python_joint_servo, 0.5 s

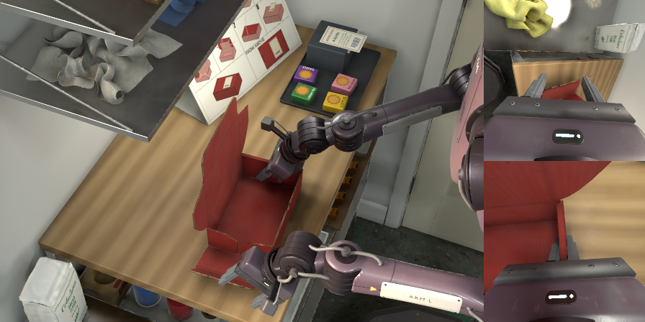R joints 2 12 -33 82 12 -50 25, 518 -120 844, 54 -1 -84, 0 -100 1, 9. L joints -22 2 3 113 -3 -58 90, 444 248 927, 53 3 -85, 85 -5 53, 70. Torso joints 907. Base. Camera 206 916 2135, 22 -62 -76, -94 -33 0
right.servo_j([0.040, 0.212, -0.575, 1.434, 0.204, -0.876, 0.439])
right.gripper.move(0.009)
left.servo_j([-0.391, 0.033, 0.046, 1.964, -0.059, -1.013, 1.572])
left.gripper.move(0.070)
torso.move(0.907)
base.move(0.000, 0.000, 0.000)

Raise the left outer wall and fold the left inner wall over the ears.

right.servo_j([0.045, 0.211, -0.588, 1.400, 0.214, -0.845, 0.439])
right.gripper.move(0.008)
left.servo_j([-0.408, -0.020, 0.041, 1.755, -0.029, -0.667, 1.560])
torso.move(0.906)
